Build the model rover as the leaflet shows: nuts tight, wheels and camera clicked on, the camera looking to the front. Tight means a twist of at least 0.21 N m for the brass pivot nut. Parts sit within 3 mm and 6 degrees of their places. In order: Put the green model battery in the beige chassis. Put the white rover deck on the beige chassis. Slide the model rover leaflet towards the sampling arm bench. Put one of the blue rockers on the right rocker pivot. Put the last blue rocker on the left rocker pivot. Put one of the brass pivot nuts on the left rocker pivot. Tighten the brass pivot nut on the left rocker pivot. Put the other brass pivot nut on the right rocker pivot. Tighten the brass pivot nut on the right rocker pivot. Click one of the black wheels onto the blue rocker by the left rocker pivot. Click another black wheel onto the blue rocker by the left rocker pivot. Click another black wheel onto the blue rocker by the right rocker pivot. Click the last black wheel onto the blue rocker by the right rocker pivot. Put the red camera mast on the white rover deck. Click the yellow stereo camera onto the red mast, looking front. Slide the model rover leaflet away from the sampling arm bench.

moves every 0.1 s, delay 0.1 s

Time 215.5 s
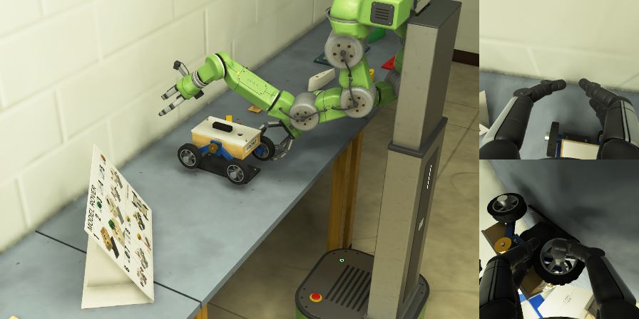C532 R520808764420554473561571463018t518463647i518497638m482548648r482452647e643766803 L437760759430564531540500592019t518538646i518502639m482439646r482561647e549750720

Ri500501502
R498499495
R496499492i500502503
R494498489
R493498487i500502501
R492498486i500504502
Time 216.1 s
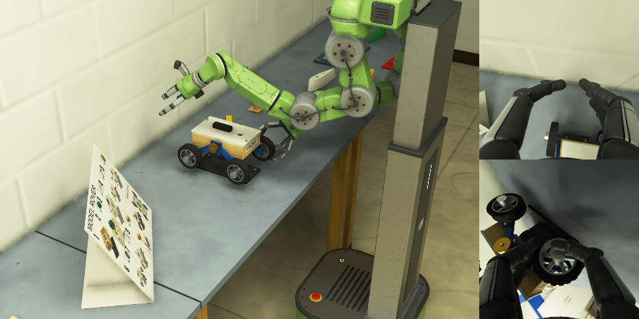C532 R520808763420555474561571463017t518463647i518496638m482547648r482451647e643766803 L438760759430564531540500592019t518538646i518502639m482439646r482561647e549750720

R492497487i500507503
Ri500510505
Ri500512507
R494496491i500513508
R497496495
